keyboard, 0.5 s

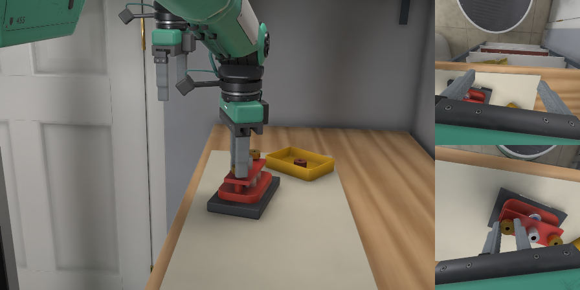R 40 294 774, 1 100 0, -21 0 98, 23. L -89 201 974, 0 100 0, 23 0 97, 110. Camera 382, 0 31 95, 100 -1 0

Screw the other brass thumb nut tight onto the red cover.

R> a1 r1 e57 x23
